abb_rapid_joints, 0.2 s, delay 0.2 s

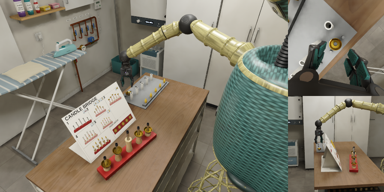R joints 104 29 40 68 -58 -58 91, 919 -319 109, -1 -1 -100, 92 38 -1, 62. Torso joints 805. Base. Camera 142 716 947, 42 -69 -60, -86 -51 -1
MoveAbsJ [103.8,28.9,39.7,67.8,-58.2,-57.7,91.2], vmax, fine, tool0;
g_MoveTo 61.6;
Set_torso [804.6];
Set_base [0.0,0.0,0.0];

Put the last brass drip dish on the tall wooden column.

MoveAbsJ [103.6,28.9,39.5,68.3,-58.6,-56.7,90.7], vmax, fine, tool0;
Set_base [0.1,0.0,0.0];
